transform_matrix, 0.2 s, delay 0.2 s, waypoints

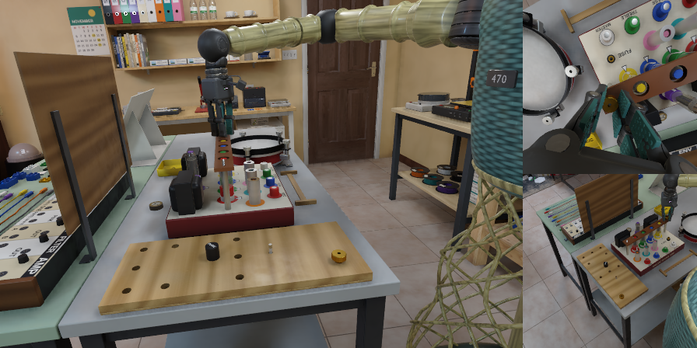R 693 -422 176, -1 0 -100, 62 78 0, 22. Base. Camera 658 527 361, -7 -94 -33, -99 10 -6
matrix: -0.782 0.623 -0.006 0.693 0.623 0.782 0.002 -0.422 0.006 -0.002 -1.000 0.176; gripper: 0.022
base: 0.000 0.000 0.000

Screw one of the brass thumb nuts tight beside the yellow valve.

matrix: -0.090 0.996 -0.006 0.694 0.996 0.090 -0.005 -0.422 -0.005 -0.007 -1.000 0.177; gripper: 0.016
base: 0.000 0.000 -0.001
